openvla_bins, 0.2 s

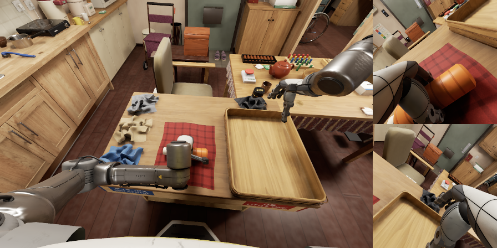R 341 -65 568, 0 63 77, 7 -77 63, 104, tips 9 -10 133, 25 112 135, 7 113 135, -11 113 131. L 7 137 695, 1 62 78, -11 78 -62, 36, tips 13 -18 133, 25 -71 136, 7 -71 136, -11 -75 131. Base. Camera 641, 0 -63 -77

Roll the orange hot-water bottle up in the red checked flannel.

128 128 128 128 128 128 255 128 128 128 128 128 128 128 128 128 128 128 128 128 128 128 128 128 128 52 128 128 128 128 129 128 128 128 128 128 128 128 128 128 128
